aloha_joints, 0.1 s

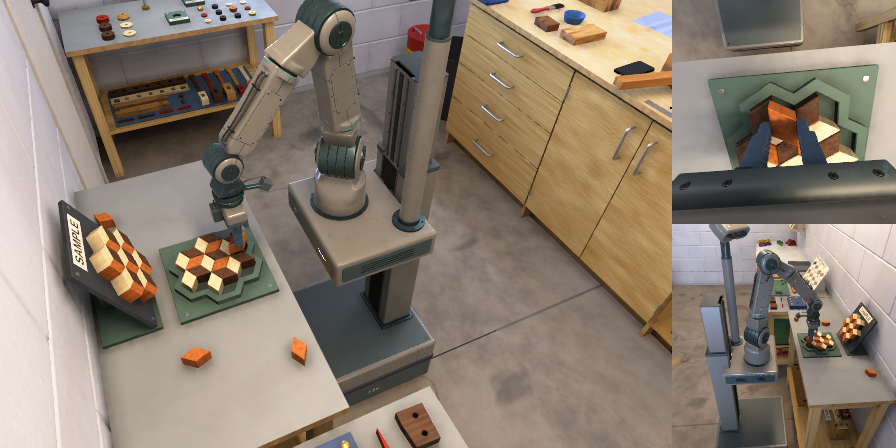R joints -52 7 -38 134 7 41 8, 379 90 83, 0 1 -100, -1 100 1, 30. Torso joints 480. Base. Camera 532 964 993, -31 -64 -71, -91 42 2
[-0.908, 0.118, -0.671, 2.330, 0.121, 0.723, 0.144, 0.27, 0.480, 0.000, 0.000, 0.000]

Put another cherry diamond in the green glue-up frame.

[-0.897, 0.139, -0.665, 2.340, 0.143, 0.699, 0.121, 0.20, 0.480, 0.000, 0.000, 0.000]
